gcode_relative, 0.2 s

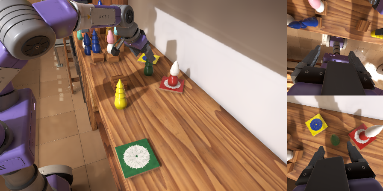R 639 -1 109, 52 24 -82, 42 -91 1, 75. L 417 104 226, 0 0 -100, 0 -100 0, 94. Camera 337 -653 460, 34 71 -62, 92 -40 5

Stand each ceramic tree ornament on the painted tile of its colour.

T1 G91 G1 X11.9 Y5.6 Z-17.2
